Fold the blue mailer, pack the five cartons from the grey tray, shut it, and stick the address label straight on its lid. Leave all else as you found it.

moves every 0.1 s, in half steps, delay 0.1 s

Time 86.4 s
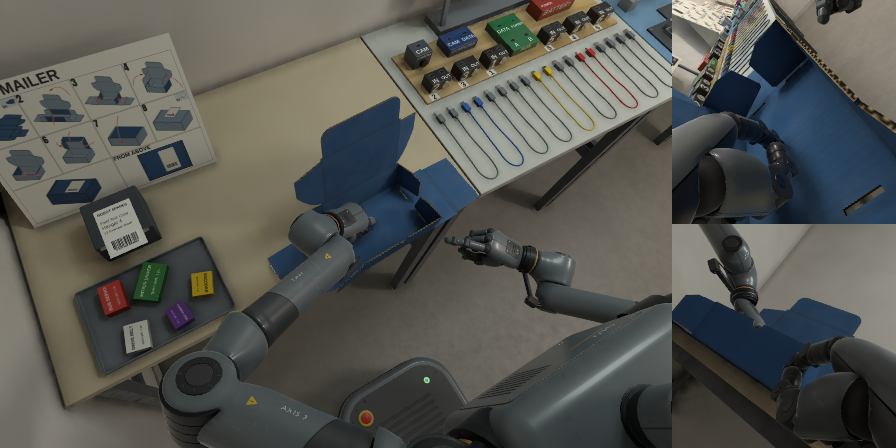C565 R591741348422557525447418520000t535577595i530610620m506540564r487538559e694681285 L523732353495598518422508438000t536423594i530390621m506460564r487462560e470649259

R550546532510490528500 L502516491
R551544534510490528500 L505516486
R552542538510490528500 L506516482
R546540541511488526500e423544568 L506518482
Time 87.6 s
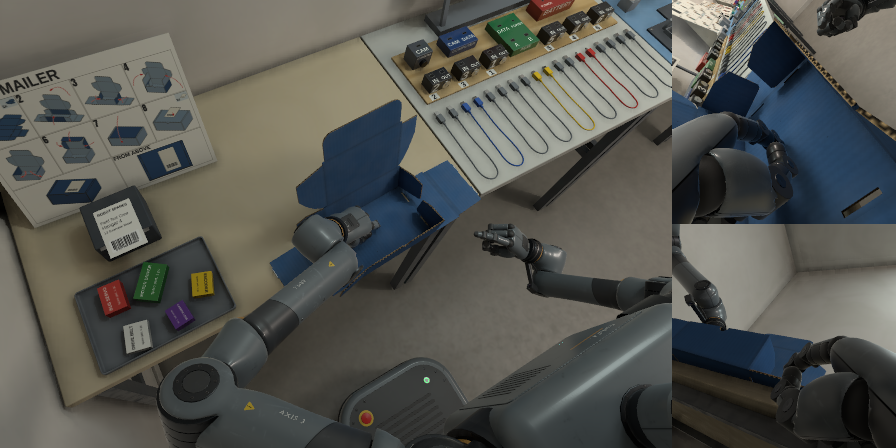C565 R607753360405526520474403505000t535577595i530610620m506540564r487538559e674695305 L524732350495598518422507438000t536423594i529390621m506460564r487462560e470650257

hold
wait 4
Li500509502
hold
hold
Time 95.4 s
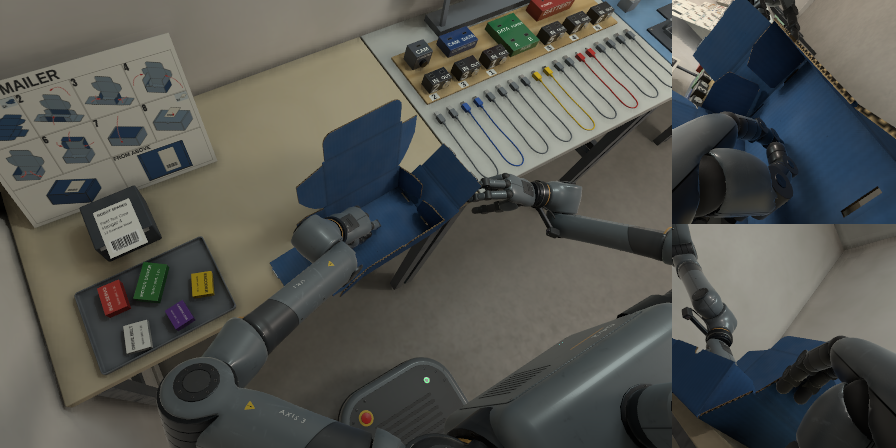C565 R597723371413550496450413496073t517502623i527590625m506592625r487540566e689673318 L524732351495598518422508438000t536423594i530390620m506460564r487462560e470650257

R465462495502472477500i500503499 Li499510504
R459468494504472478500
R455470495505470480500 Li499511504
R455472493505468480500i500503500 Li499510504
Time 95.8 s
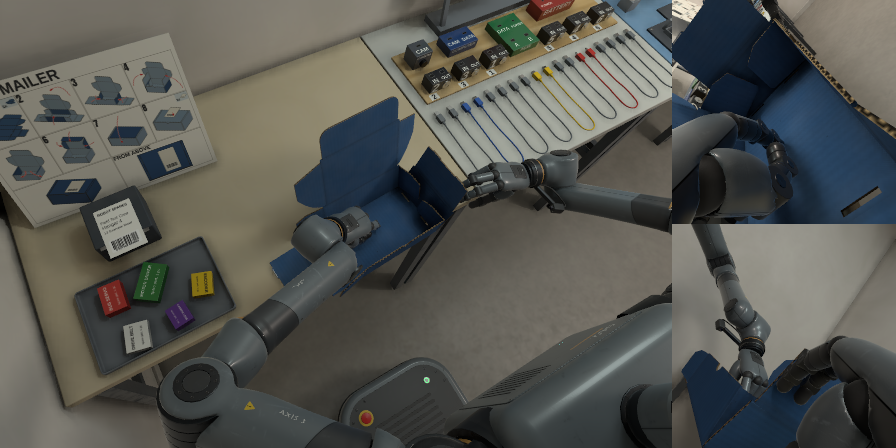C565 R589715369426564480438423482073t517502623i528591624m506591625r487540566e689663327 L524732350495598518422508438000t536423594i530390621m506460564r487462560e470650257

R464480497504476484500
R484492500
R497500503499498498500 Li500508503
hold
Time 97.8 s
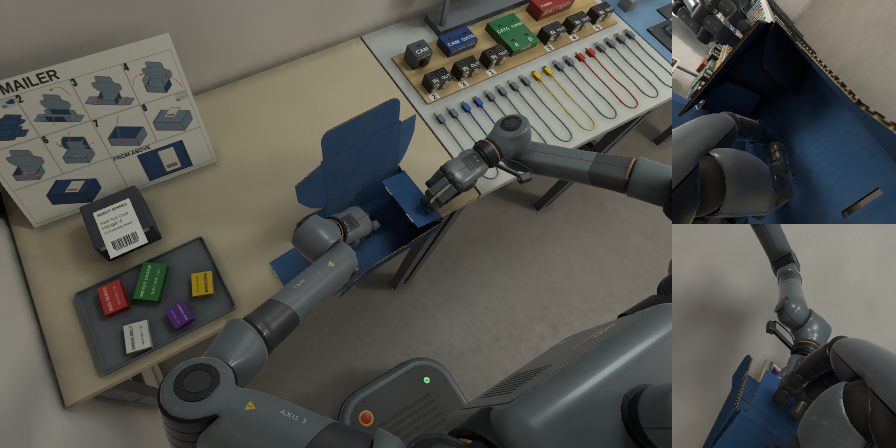C565 R570713363452582468432443454036t517522623i526578625m506571623r487540566e672661343 L525732351495598518422508438000t536423594i529390621m506460564r487462560e470650257

R486524516517500471500i500495499
R489522511520502468500i499493499
R496522507517502473500
Rm500496501
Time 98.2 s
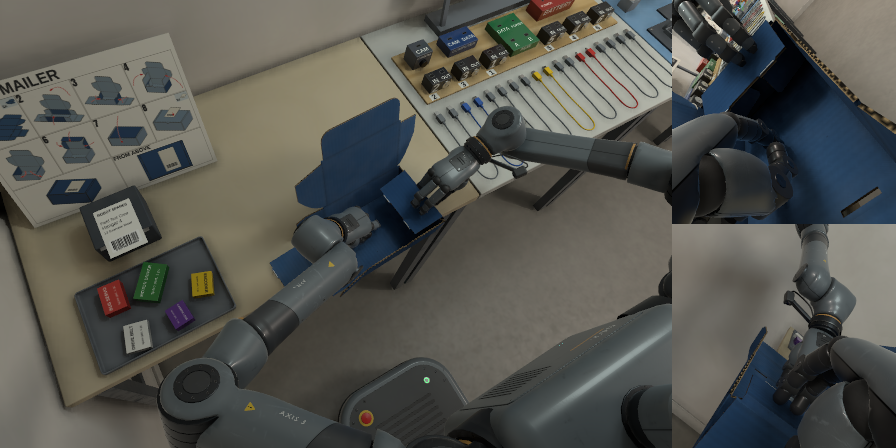C565 R568715365469593480423463448040t517521623i526576625m506579625r487540567e669655347 L524732350495598518422507438000t536423594i530390620m506460564r487462560e470650257

Ri500496500m500495501
Rm500494501
hold
Ri500496500m500494500
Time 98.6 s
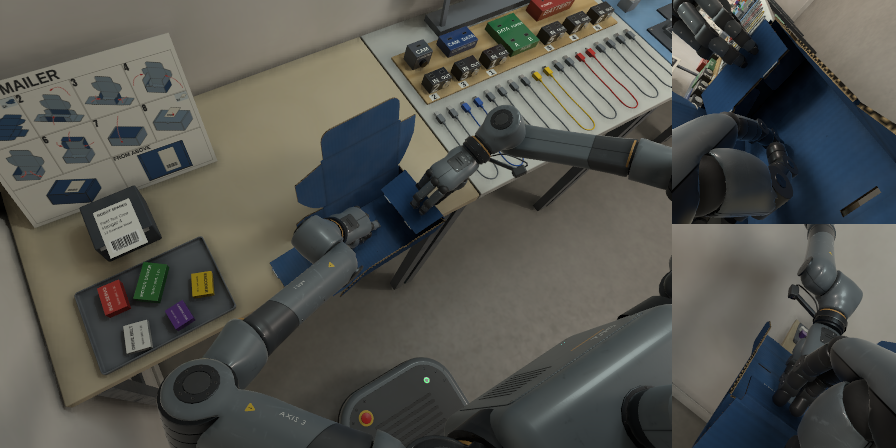C565 R568715365471594481423466447039t517521623i526574625m506577625r487540567e669654348 L524732350495598518422507438000t536423594i530389620m506460564r487462560e470650257

Rm500493500
L499520496i499511504
Rm500494499 L499506496
L499482496
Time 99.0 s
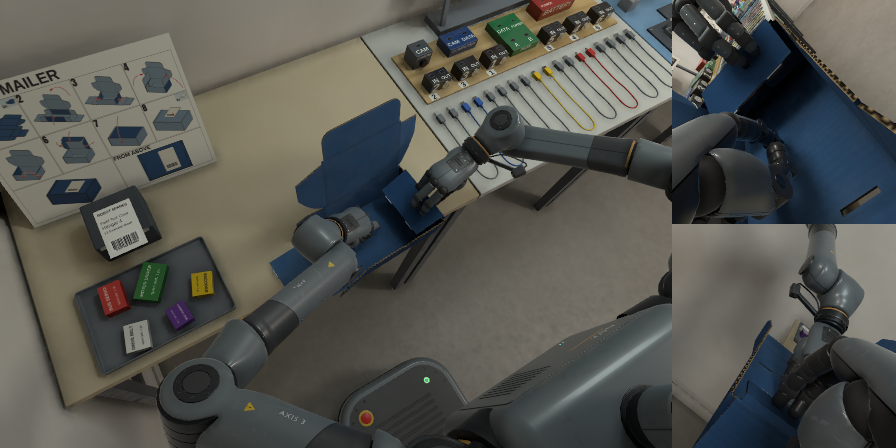C565 R568716365471594481422466447036t517521623i526572625m506574625r487540567e669654348 L524732350495598517422507438000t536423594i530389621m506460564r487462560e470650257

Ri500499499 L498450499
Ri500500499 L503436505496494499500i500502500
L510450506497480488500i501494498
Rm500494499 L512464507497472482500i501492497e496502485
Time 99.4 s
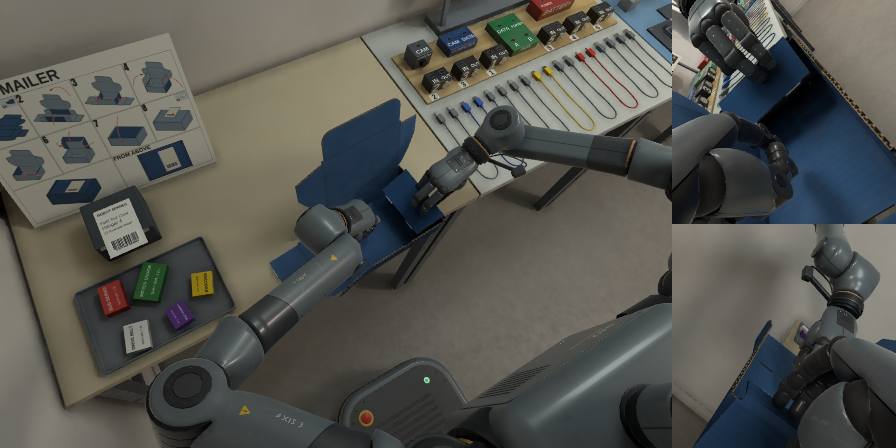C565 R568716365471594481422466447036t517521623i526572624m506574625r487540567e669654348 L525722350494599514424505435000t536423594i529399624m506460564r487462560e469645256

R503514505501502496500i500501501 L510468506497470480500i501493498e494504479
L507470502499470480500
L502472499498470478500i500498499
L497472495498470478500
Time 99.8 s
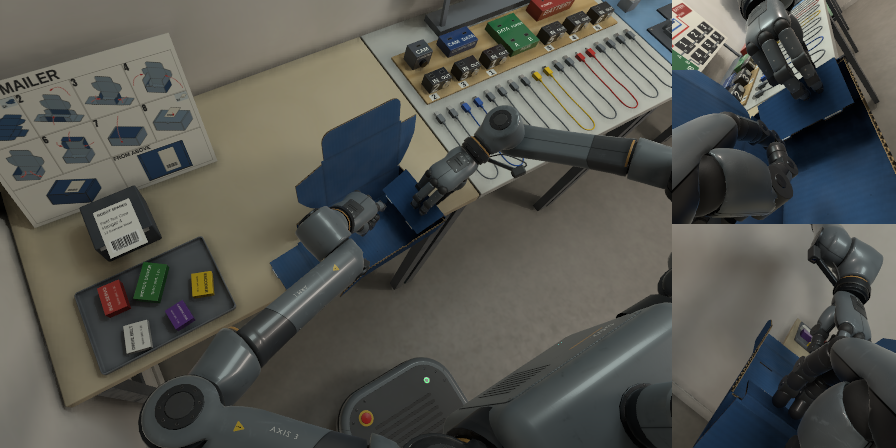C565 R568716365472594481422466447036t517521623i526573625m506574625r487540567e669654348 L527714350506599513442514420000t536423594i529390621m506460564r487462560e467646251

L494474493500470477500
L489476490500470477500
L485476490502472475500
L480476487502472475500
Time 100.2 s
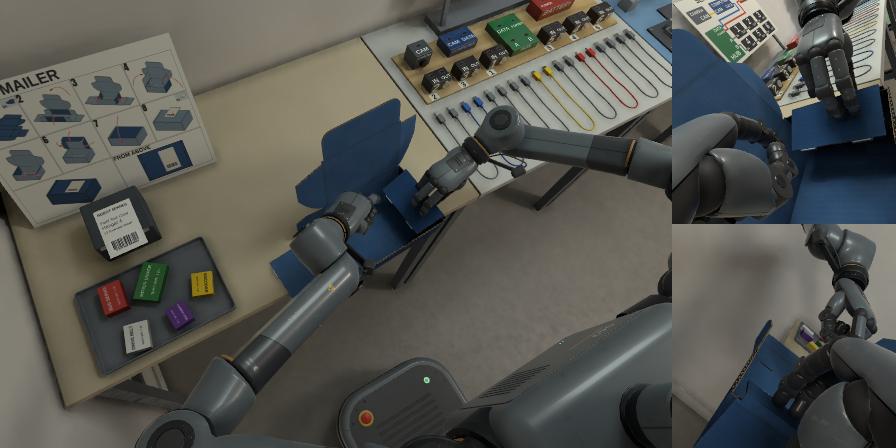C565 R568716365472594481422466447036t517521623i526573625m506574625r487540567e669654348 L526708348520597516465522409000t536423594i530390620m506460564r487462560e466650242

L477478485502472475500
Rm500494499 L473480484502474475500
L468480482501474473500
Rm500493499 L464482481501474473500
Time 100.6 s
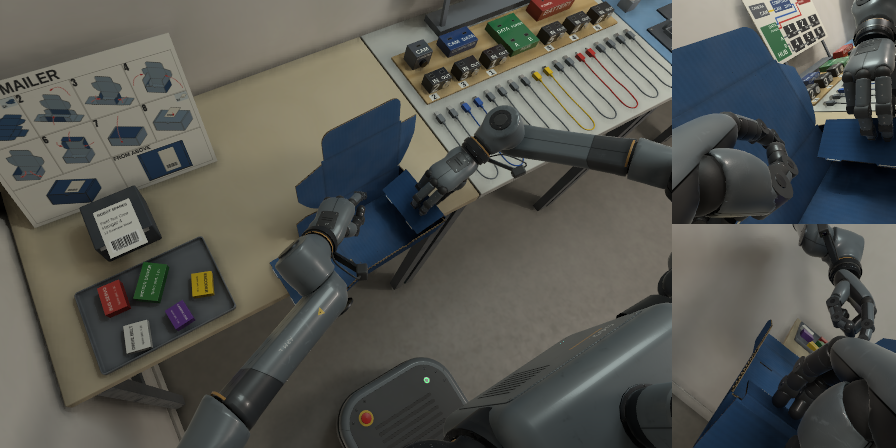C565 R568716365472594481422466447036t517521623i526573625m506574624r487540567e669654348 L521703344534591523489528405000t536423594i530390620m506460564r487462560e467652230

L462484481501476473500
Ri500501500 L461486479502476470500
L457488480502476470500
L454490481502478470500
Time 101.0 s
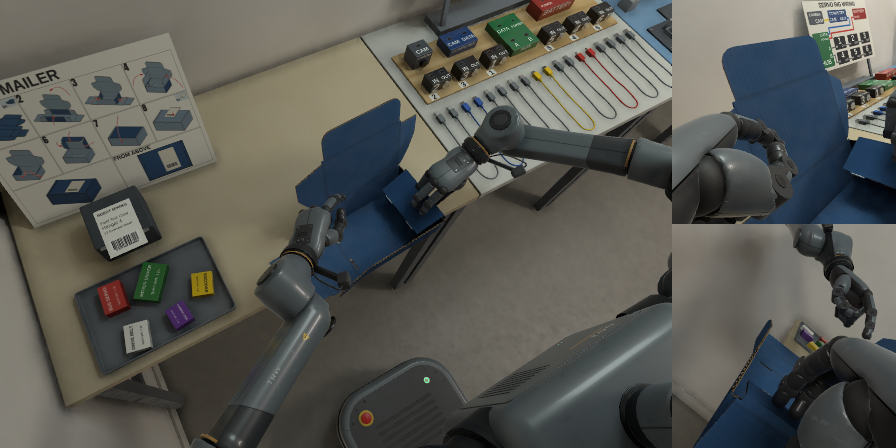C565 R568716365472594481422466447037t517521623i526573625m506574624r487540567e669654348 L514698339548582532514530405000t536423594i530390620m506460564r487462560e468653217

L452492482502478468500
L452494484500480469500
Ri500499500 L453496486500482469500
L452498490499482467500
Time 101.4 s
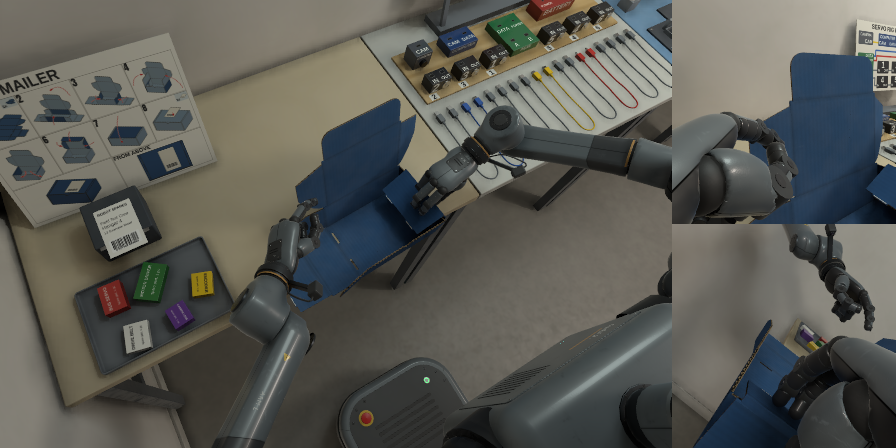C565 R568716365472594482422466447037t517521623i526574625m506574624r487540567e669654348 L504695335560569542534525410000t536423594i530390620m506460564r487462560e471652207

L453502494499482465500
L457506501499484465500
L460510506498486468500
L464512514495486466500
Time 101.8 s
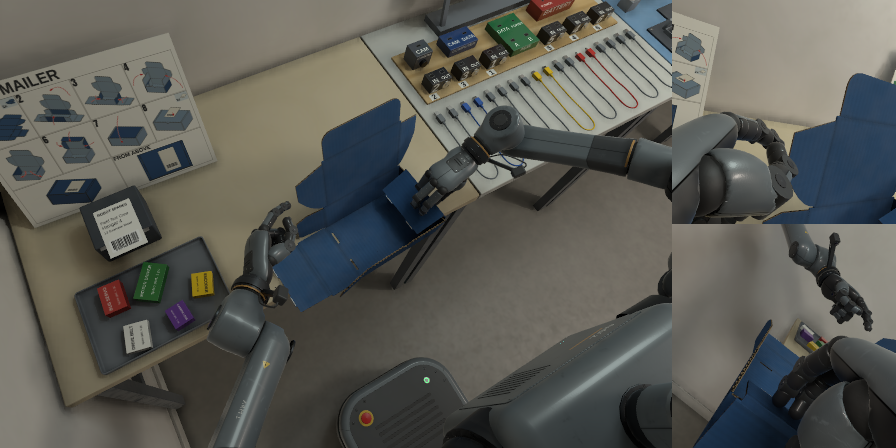C565 R568716365472594482422466447037t517521623i526573625m506574624r487540567e669654348 L494695334570552550551514415000t536423594i530390620m506460564r487462560e472650204

L471514522495488464500
Rm500493500 L480518532493490465500
L487522543491492465500
L499526556489496466500
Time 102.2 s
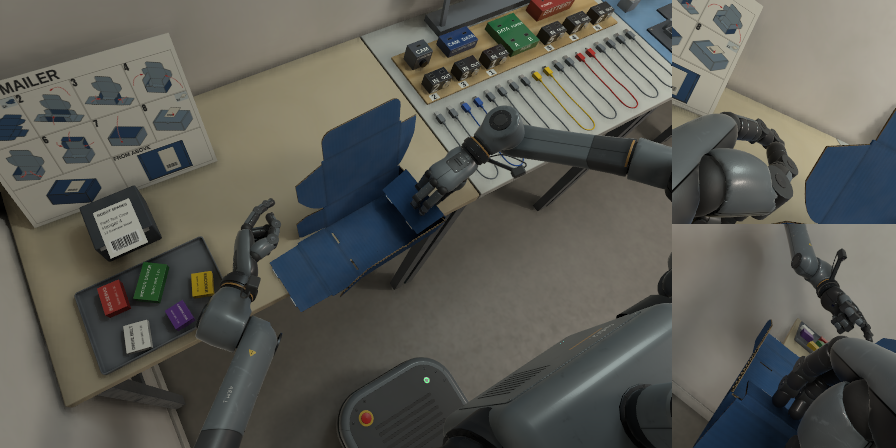C565 R568716365472594482422466447036t517521623i526573625m506573625r487540567e669654348 L489698339577534554559495419000t536423594i530390620m506460564r487462560e469648209

R503514505 L510530568487496466500
Rm500493499 L512526559489498474500
L506514529494498487500
hold
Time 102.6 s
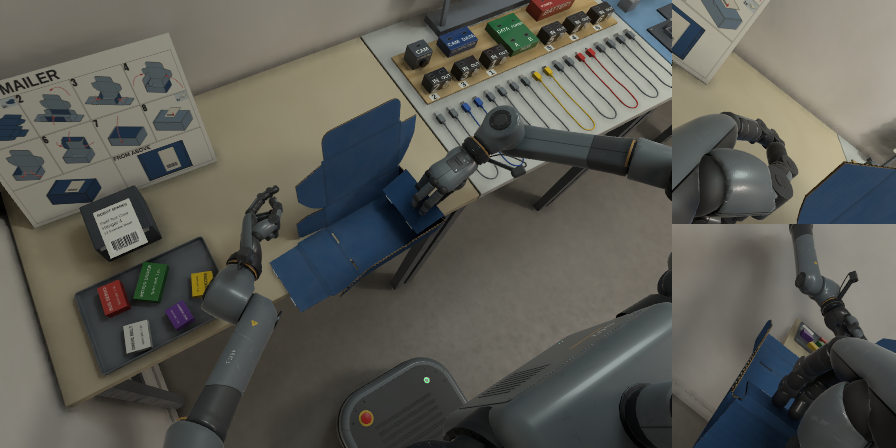C565 R568716365472594482422466447036t517521623i526573625m506573625r487540567e669654348 L491702351582520553557477421000t536423594i530390620m506460564r487462560e466650224

Rm500495499
hold
Rm500496499 Lt500501502m500500501
Lt498515515i500501501m500501513r500502505
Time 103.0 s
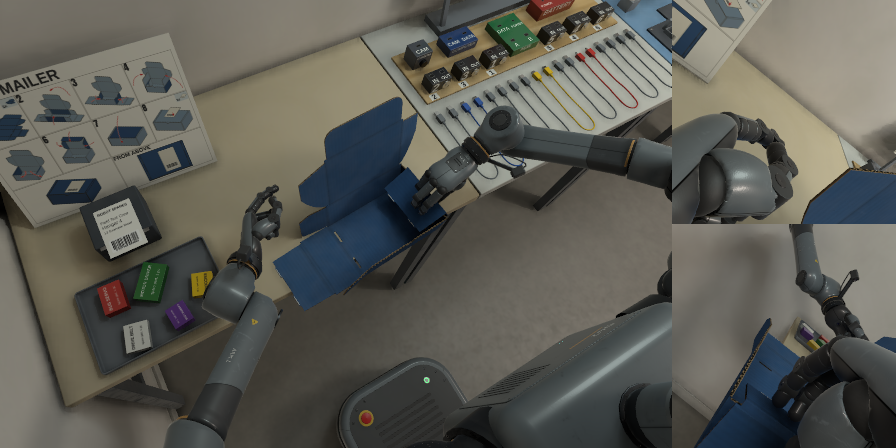C565 R568717366472594482422467447036t517520623i526573625m506571624r487540567e669654348 L491702350582520554558476422000t536423594i530390620m506460564r487462560e467651225

Rm500497500 Lt493544530i500503503m500489541r501501527
Lt487570527m500458555r499479554
Rm500497500 Lt486565513i500503502m500436542r496443553
Lt488545499i500502501m500447517r495432530
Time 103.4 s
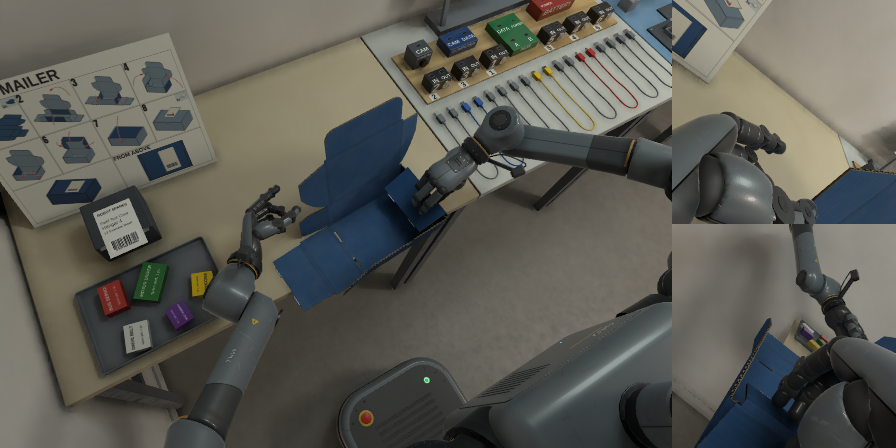C565 R568717366472594482422467447036t517520623i526573625m506572624r487540567e669654348 L491702350582520554558476422047t526478627i529392623m506436617r487455605e467651225

Rm500498500 Lt493525495r496459507
Lm500490499r498484498
Lr499492498
Rm500499501
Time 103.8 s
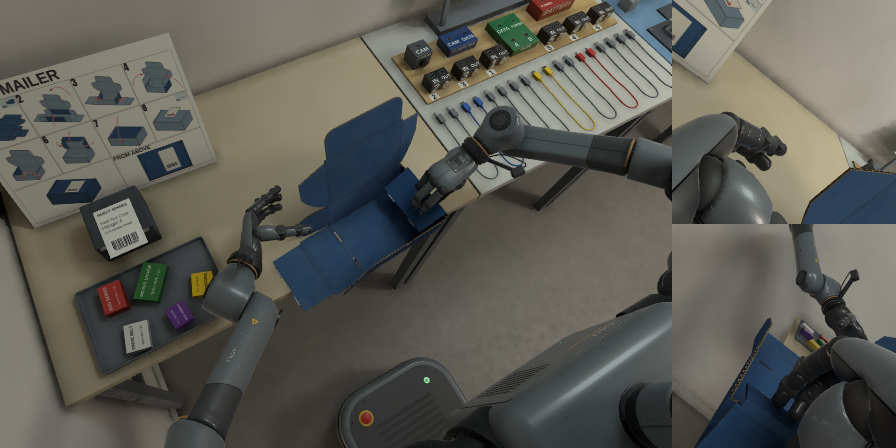C565 R568717366472594482422467447036t517520623i526573625m506572624r487540567e669654348 L491702351582520554558476422096t517512622i529393623m506394625r483399622e467651225

L508502506t500496501i499505501m500505500r500504500
L523502515501498502500r500505500
L527502517501496502500t500493501i500505501m500505500r500505500
L525504516t500492501i499506500m500505500r500504500
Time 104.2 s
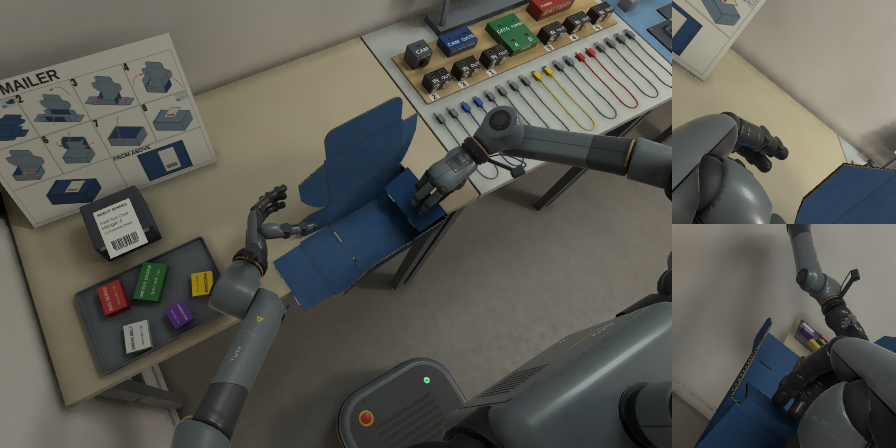C565 R568717366472594482422467447036t517520623i526573625m506573625r487540567e669654348 L494702352581521555559477422094t517508623i529399624m506398625r483400621e467654224

Rm500499500 L523506517i499506500m500505500r500505500
L524508519t500495500i500505500m500505500r500505500
L524508519t499496500i499505500m500505500r500505500
L526506518t499496500i499506500m500505500r500505500
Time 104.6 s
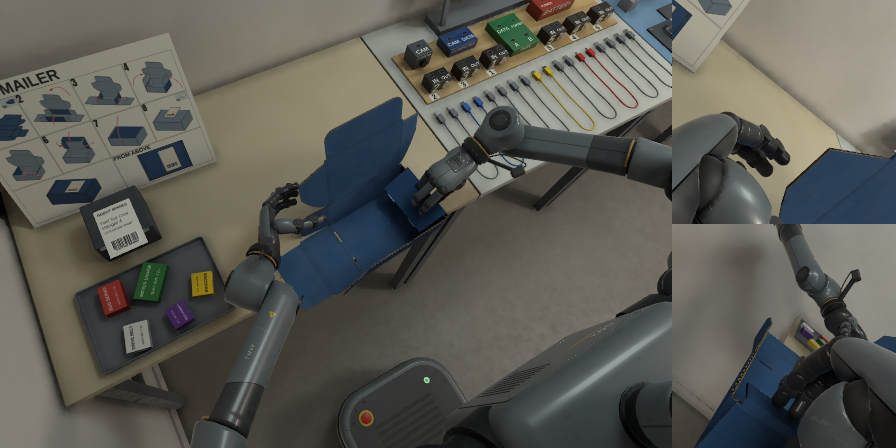C565 R568717366472594482422467447037t517520623i526573625m506573625r487540567e669654348 L499704356581521555559477423079t517500624i528406625m506404624r483405621e471665224

L526508518t500495500i500505500m500505500r500505500
L526506520i499505500m500505500r500505500
L526506518t500496500i499505500m500505500r500505500
L523506517t500496500i499505500m500505500r500505500
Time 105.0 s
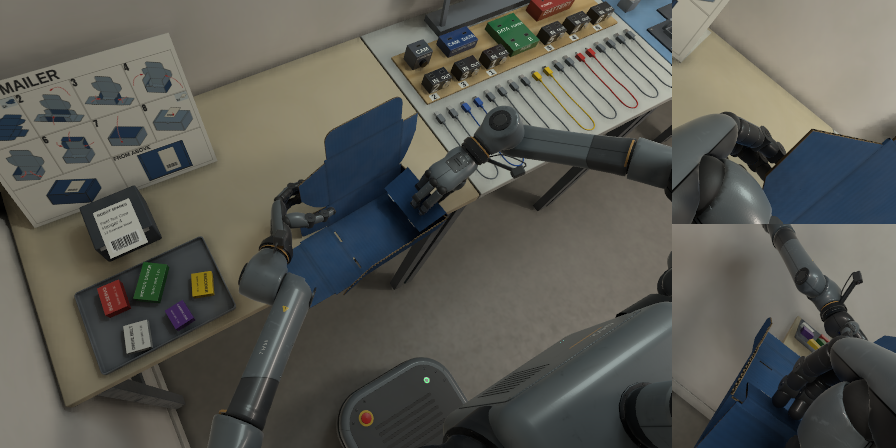C565 R568717366472594482422467447037t517520623i526573625m506573625r487540567e669654348 L505705360581521555559477423067t517495624i527413625m506411624r484412621e475673225

Rm500498500 L521506517t500496500i500505500m500505500r500505500
L521508515t500496500i500505500m500505500r500505500
L518506512t500496500i500505500m500505500r500505500
L513504511t500496500i500505500m500505500r500505500
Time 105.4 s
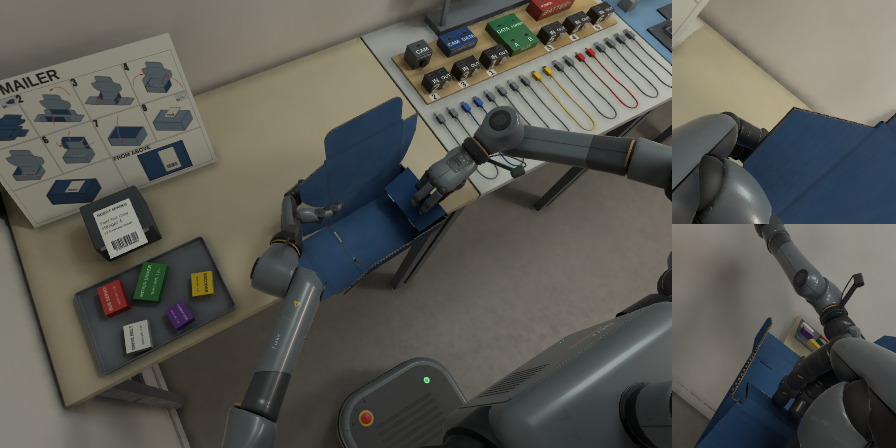C565 R568717366472594482422467447037t517520623i526573625m506573625r487540567e669654348 L509707363581521555559477423056t517491624i527419625m506417625r484418621e479680228

L510502508t500496500i500505500m500505500r500505500
L507502504t500496500i500505500m500505500r500505500
L503502503t500496500i500505500m500505500r500505500
Lt500496500i500505500m500505500r500505500
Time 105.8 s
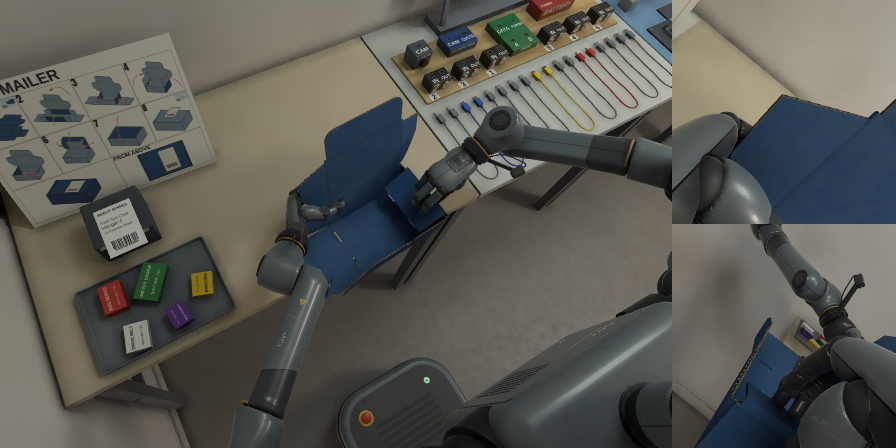C565 R568717366472594482422467447037t517520623i526573625m506573625r487540567e669654348 L511707364581521555559477423045t517486624i526426625m506424625r485424621e482683229

Lt500496500i500505500m500505500r500505500
Lt500495500i500505500m500505500r500505500
Ri500501500 Lt500495500i500505500m500505500r500505500
Lt500495500i500505500m500505500r500505500
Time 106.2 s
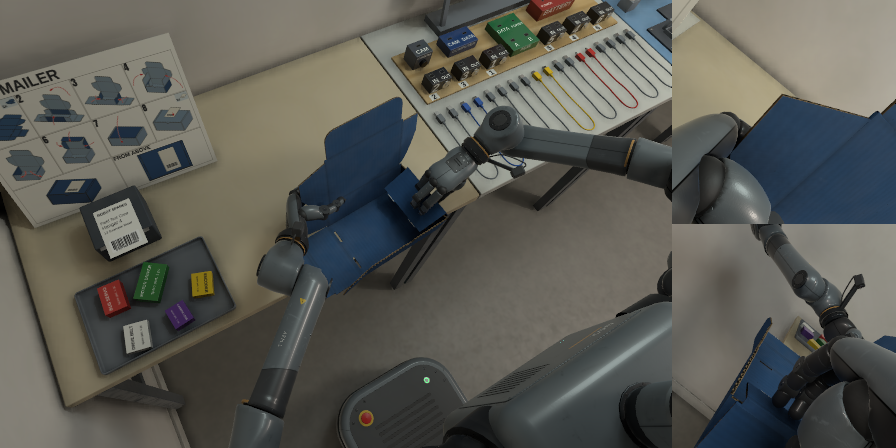C565 R568717366472594482422467447037t517520623i526573625m506573625r487540567e669654348 L511707364581521555559477423033t517481624i525432625m506430625r485431621e482683229

Lt500495500i500505500m500505500r500505500
Ri500499500 Lt500495500i500505500m500505500r500505500
Ri500499500 Lt500495500i500505500m500505500r500505500
Lt500495500i500505500m500505500r500505500
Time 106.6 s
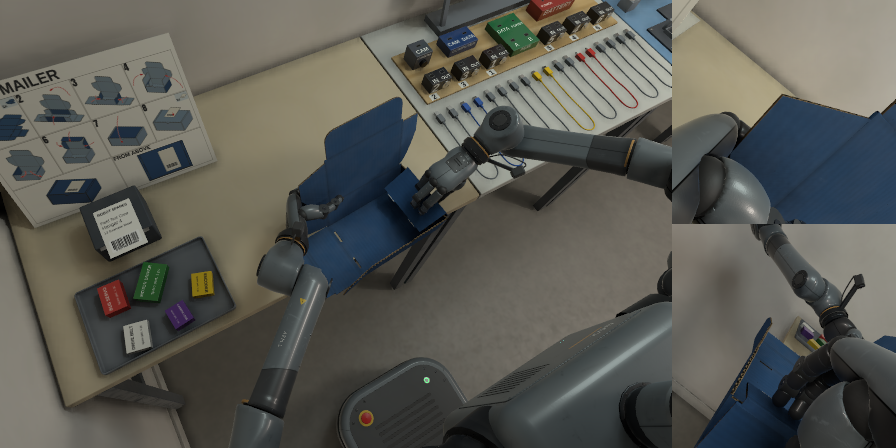C565 R568717366472594482422467447037t517520623i526573625m506573625r487540567e669654348 L511707364581521555559477423021t517475624i525438625m506436625r486437621e482683229

Lt500494500i499505500m500505500r500505500
Lt500494500i499505500m500505500r500505500
Lt500494500i499506500m500505500r500505500
Lt500494500i500501500m500505500r500500499
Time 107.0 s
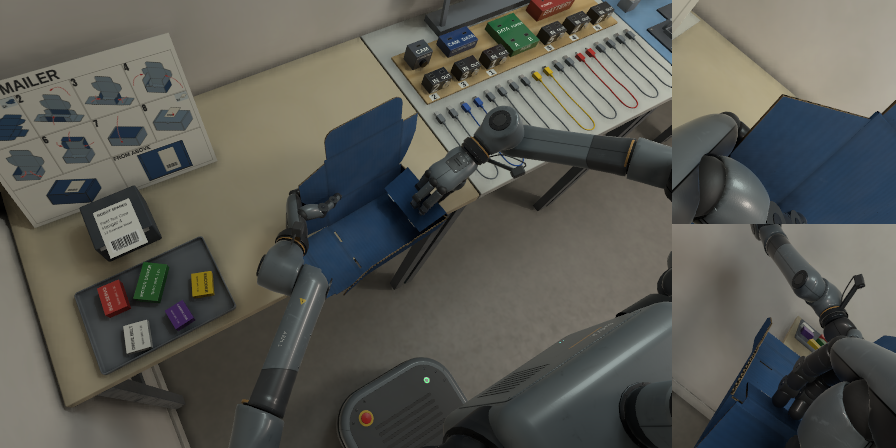C565 R568717366472594482422467447037t517520623i526573625m506573625r487540567e669654348 L511707364581521555559477423008t517468624i524444625m506443625r487443621e482683229

Lt500494500m500506500
Lt500494500m500501500r500499500
Lr500499500
Lt501488495i499508497m500505497r500501500
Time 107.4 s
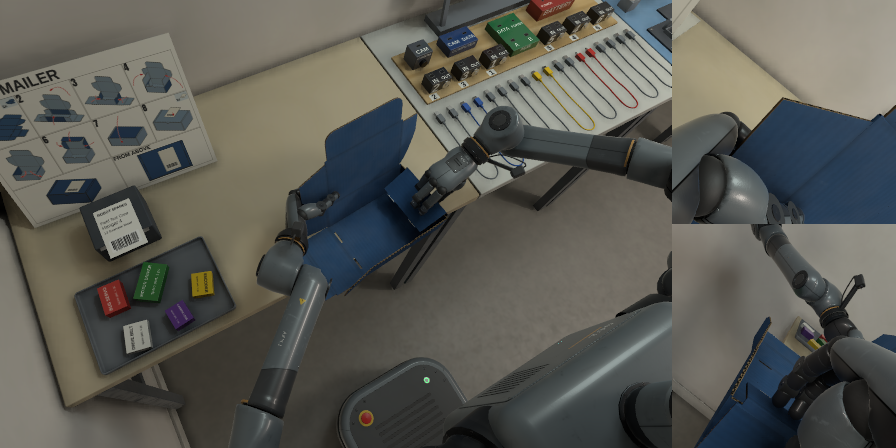C565 R568717366472594482422467447037t517520623i526573625m506573625r487540567e669654348 L511707364581521555559477423001t517462624i524444625m506445626r486442621e482683229

L502502499502500501500t502478490i499515494m500510495r500503499
L503506497t504470484i498519491m500513493r500504499
L506508492507502504500t504471485
L510510485513504509500m500512494r500503499
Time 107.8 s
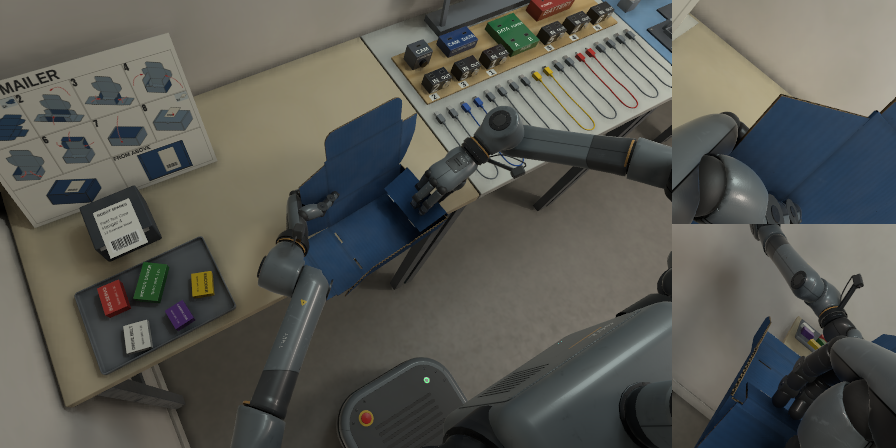C565 R568717366472594482422467447037t517520623i526573625m506574625r487540567e669654348 L511707364580521556559479422000t517459623i524446624m506446625r487444620e482683229

L512510482515504510500t504472486
L514510484516504512500
L514508484516506512500
Rm500497499 L516508483516506512500
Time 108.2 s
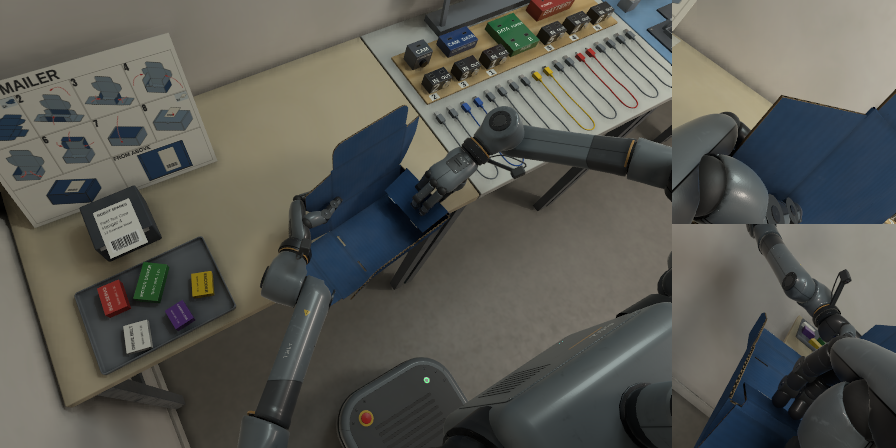C565 R568717366473595482422467447038t517519624i526573625m506574625r487540567e669654348 L513707361580521556558494419000t517459623i524446624m506446625r487446620e484685226

L513510486513504509500
hold
Rt501503501
hold
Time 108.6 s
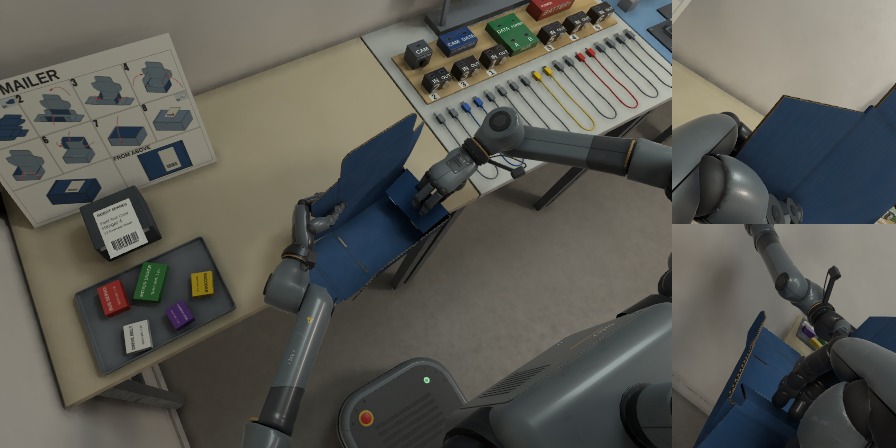C565 R568718366473595482421468447038t517519624i526573625m506573624r487540567e669654348 L515707358580520556556504418000t518460623i524446624m506447624r487447620e485686224

Rt501503500
L502512499
Rt500503499 L503512497
Rt500504499 L505512495
L506512492
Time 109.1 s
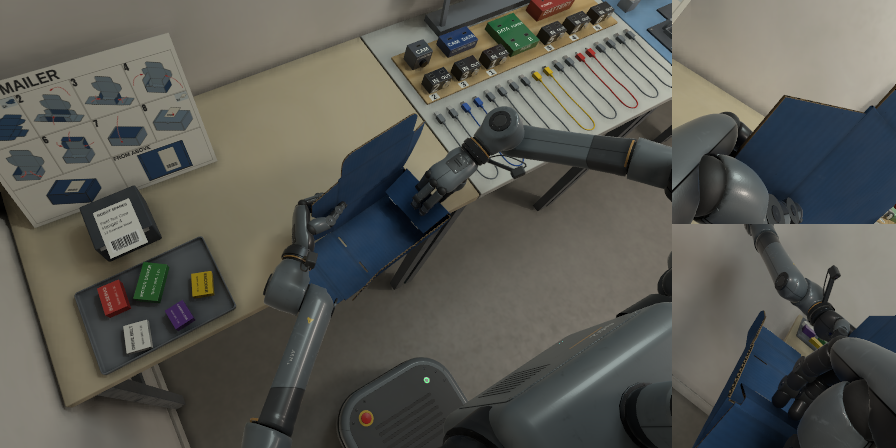C565 R568718366473595482421468447037t517519624i526573625m506573624r487540567e669654348 L516707358580520556556504417000t518460623i524446624m506447624r487447620e485686223

Rm500499500 L508512492
L508512492
L506512492
L505512495
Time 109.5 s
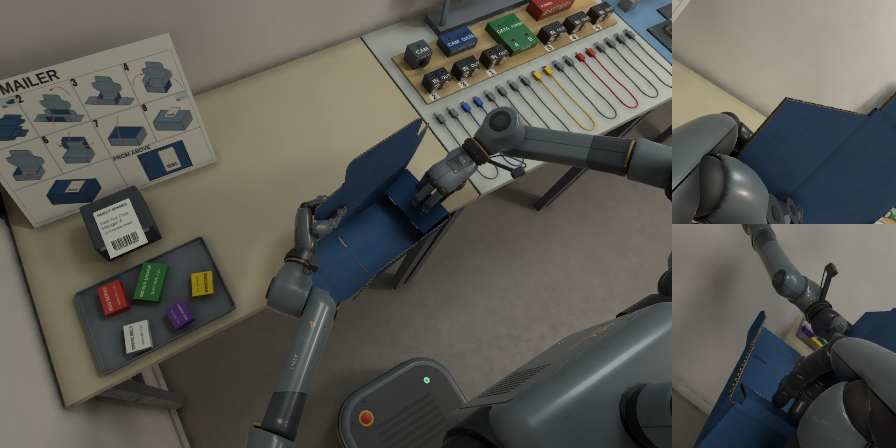C565 R568718366473595482421468447037t517520624i526573625m506573624r487540567e669654348 L517707356580520556556504417000t518460623i524446624m506447624r487446620e486686222

L505512497
L503512497m500511495r500502499
hold
hold
R502502501505496495500t500501500i499494500
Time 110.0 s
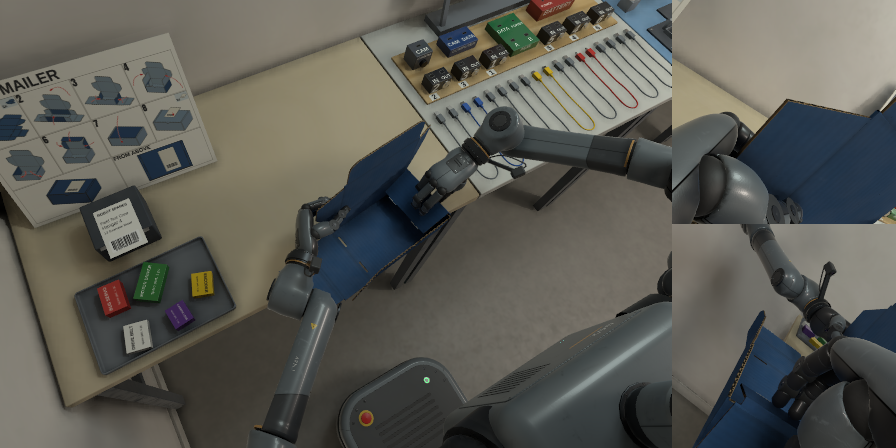C565 R568718366473595482421468447037t517520624i526573625m506573625r487540567e669654348 L517707356580520556556504417000t518460623i524446624m506446625r487446620e486687221

R505504503509492487500m500499500
R505504505512490484500i500499500
R507506504512490484500t500507499i500497499m500497499r500500499
R507506504515494479500r500500498
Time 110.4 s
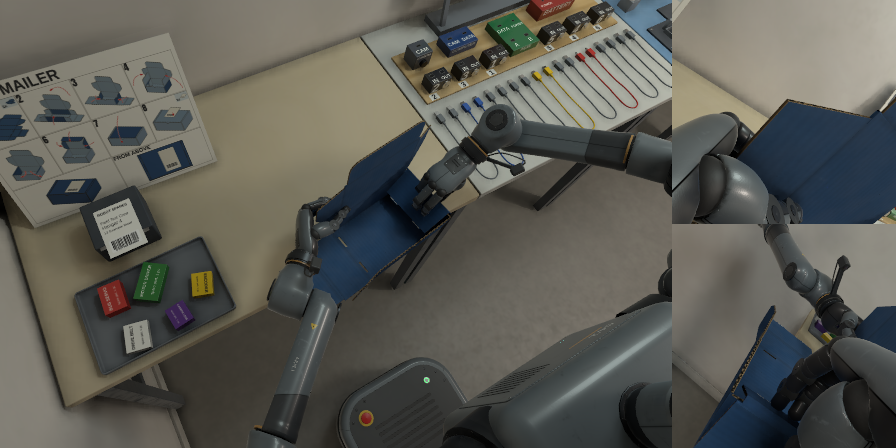C565 R569718366481597487422477442035t517520624i526571625m506572625r487540567e667651350 L517707356580520556556504417000t518460623i524446624m506446625r487446620e486687221

R505506503517498477500t500506499i500496499m500497499
R501504502515498479500t500504499i500496499
R501506504512500484500m500497500r500500499
R505512505508500492500
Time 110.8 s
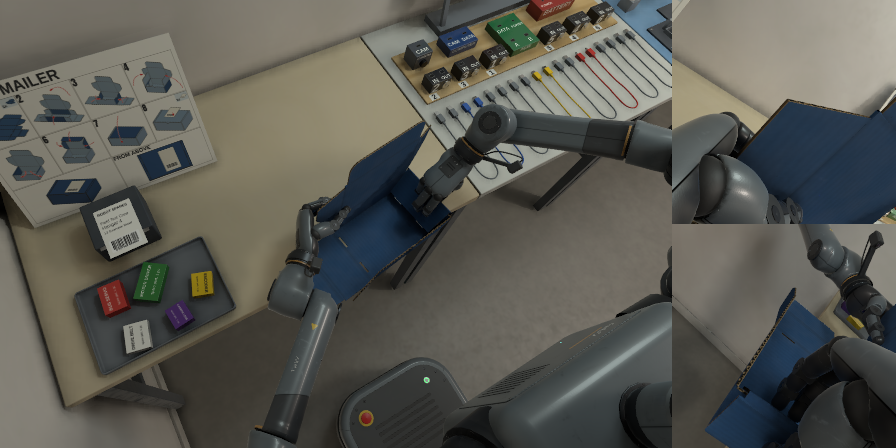C565 R570719367496600498422495438026t517527622i526570625m506571624r487540565e664646352 L518707356580520556556504417000t518460623i524446624m506446625r487446620e487687221

R508516506
R505516505i500496500
R503512503t500501501m500498500
Rt500502500i500497500
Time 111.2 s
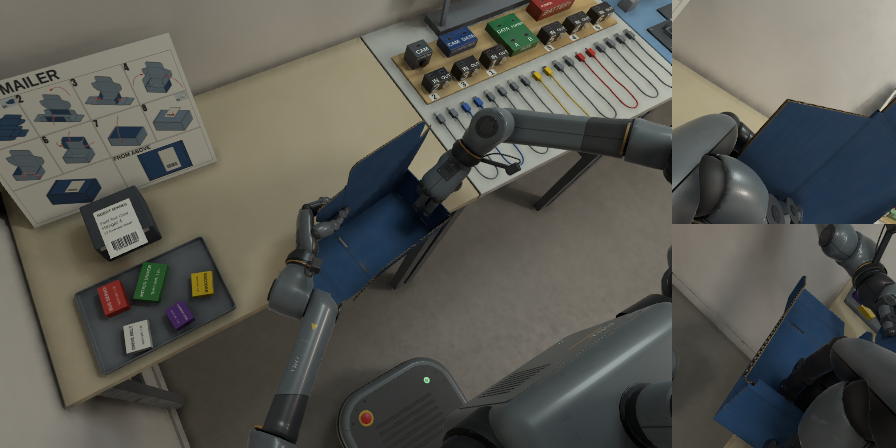C565 R571721368499600501422500438023t517529622i525568624m506568624r487540564e664646353 L518707356580520556556504417000t518460623i524446624m506446625r487446620e486687221

Rt500503500i500496500m500497500r500501500
Rt500505499i500495499m500496499
R503508503t501505499i500494499m500496499r500500499
Rt501506499i500494499m500496499 Lt502472487r500503499
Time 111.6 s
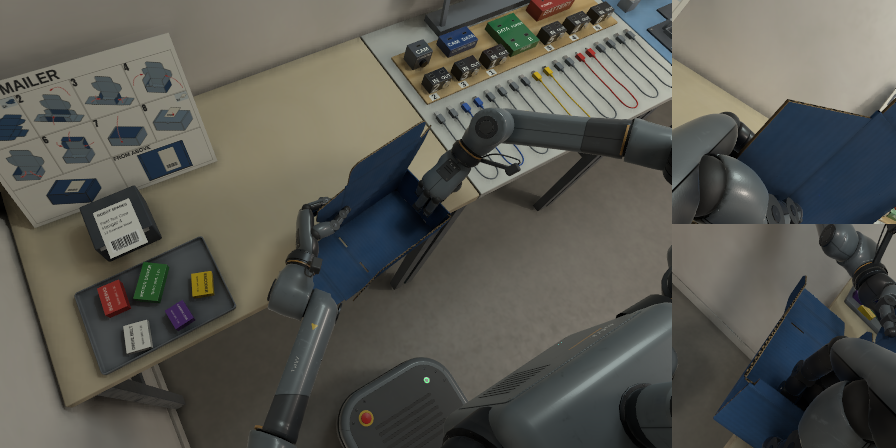C565 R571721368499600502422500438018t517532622i525565624m506566624r487541563e664646353 L518707356580520556556504417000t518460623i524446624m506446625r487446620e487687221

R501500502500500500500t501505499i500494499m500496499 L501502502500500500500
Rt500506499i500494499m500495499
Rt500507498i499493498m500495499 L501502502
Rt501509497i499493498m500495498r500500499
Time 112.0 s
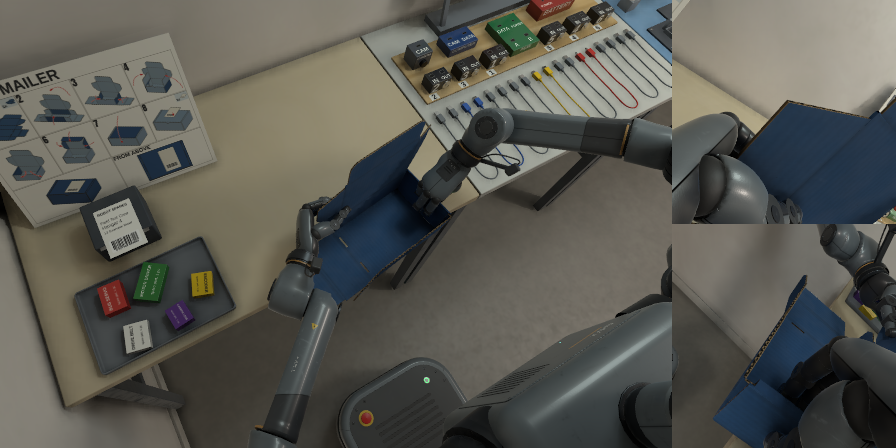C565 R571721368499600502422501438011t517535622i525562624m506563623r487541562e664646353 L518707356580520556556505417000t517460623i524447624m506447625r487447620e487687221

Rt501511497i499492498m500494498
Rt501511496
Rt502513496i499492498m500494498
Rt502514495i499491497m500493497r500501499
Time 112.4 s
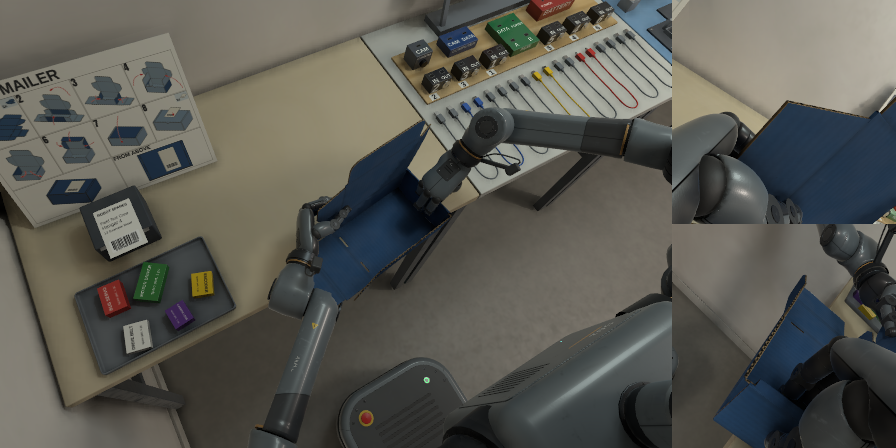C565 R571722368499600502422501438009t517536622i525561624m506561623r487541561e664646353 L518707356580520556556505417000t517460623i524447624m506447625r487447620e487687221

R500502500t502515495 Lt504471486i499517492m500510495r500503499
R500504500498500499500t502516494i499490496m500492497
hold
R500498500t503518493i499489496m500492497r500500499
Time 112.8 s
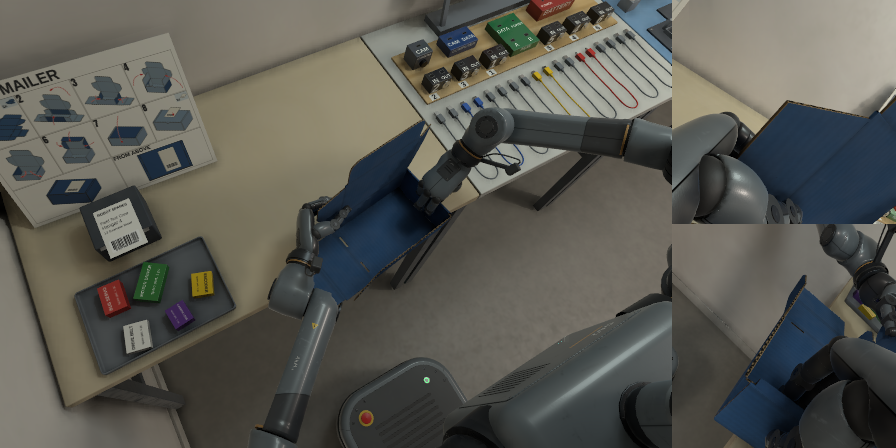C565 R572722368500600501422500438007t517537622i525560624m506560623r487542560e664646353 L518707356580520556556505417000t517460623i524447624m506447625r487447620e487687221

R500496500499502502500
R500494500497502505500t503520492i499488496m500491496
R501494502490500511500
R502494501484500519500t503521491i499486495m500489495r500500499
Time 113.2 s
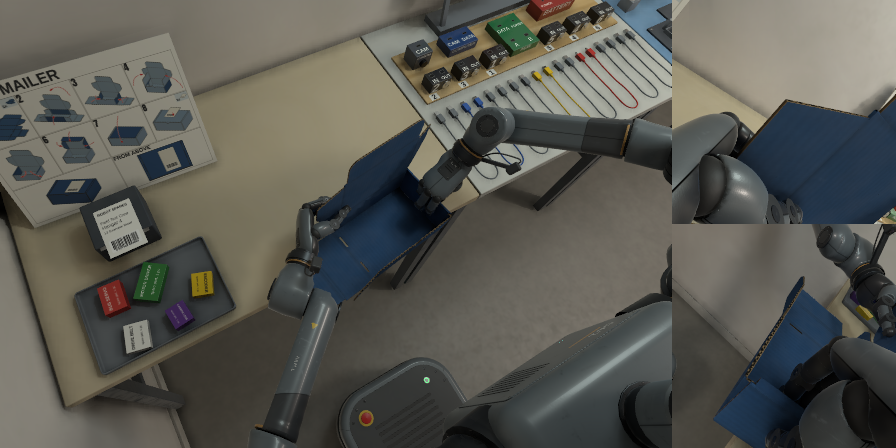C565 R572721368498600500421498438006t517538622i525560624m506560624r487542559e664646352 L517707356580520556556505417000t517460623i524447624m506447625r487447620e487687221

R503498503482500526500t503522491m500488495
R503498503480500526500t503523490
R503498503478500527500i499485494m500487494 Lr500504498
R501498502477500529500t504523490i499484494m500486493r500501499
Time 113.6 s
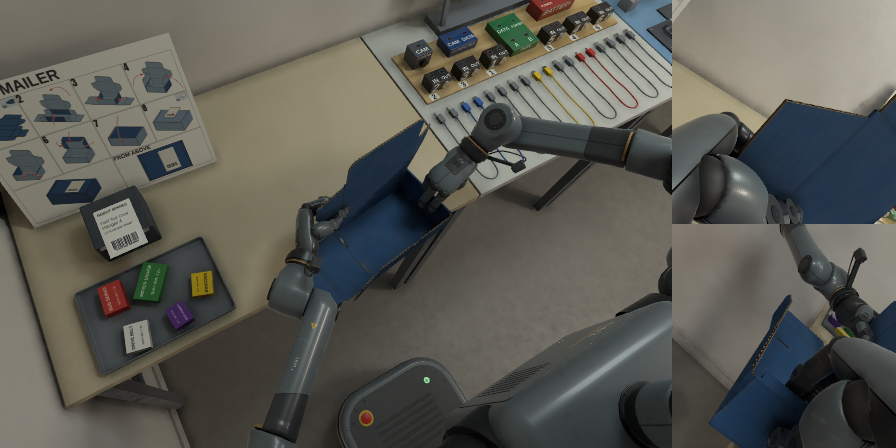C565 R572720368482598487424478440005t517539621i525560625m506560625r487542559e667652350 L517707356580520556556505418000t517460623i524447624m506447625r487447620e487687221

R500500500483500523500
R498500501t504524489i499482493m500485492
Rm500484491r500500499
R496498499499500502500t504524488i498481492m500483490
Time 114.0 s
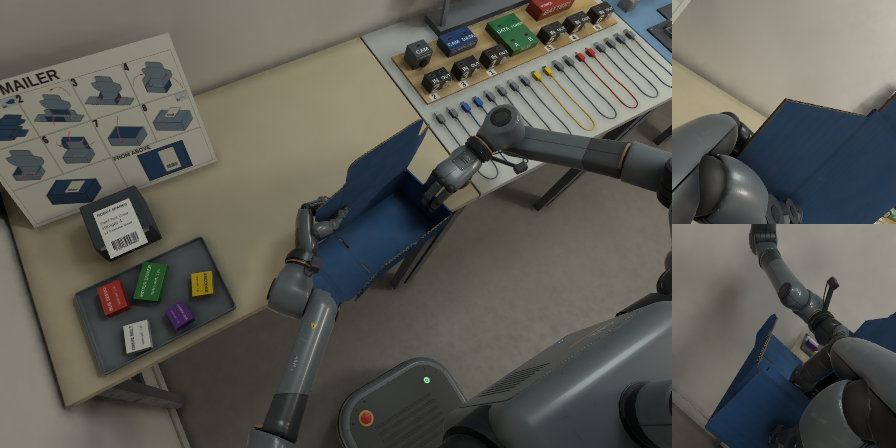C565 R572720368469592476428460443004t517540621i525561625m506561625r486543558e668657348 L517707356580520556556505418000t517460623i524447624m506447625r487447619e486687221

hold
hold
R497500497500500500500
R496504493504500493500
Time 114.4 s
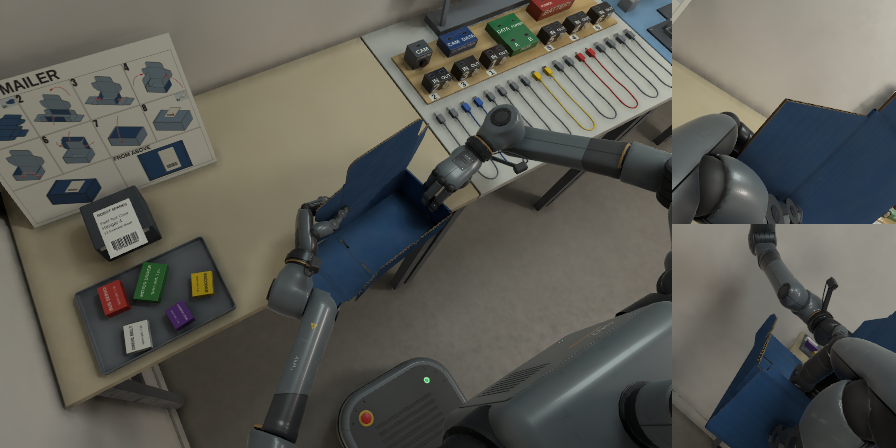C565 R572720368468592476428460443004t517541620i525561625m506561625r486543557e668657348 L517707356580520556556505418000t517460623i524447624m506447625r487447619e486687221

R494508491509498487500
R494512491512498484500
R494518493512500482500
R495520495507500486500
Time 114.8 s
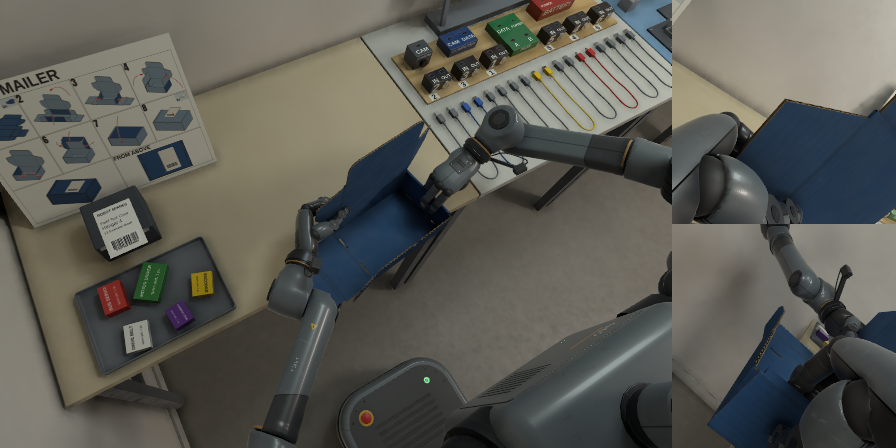C565 R572721367476596484425471440003t517541621i525560625m506560625r486542555e668655349 L517707356580520556556505418000t517460623i524447624m506447625r487447619e486687221

R495522497
hold
Rt504525487m500485491r500501502
hold
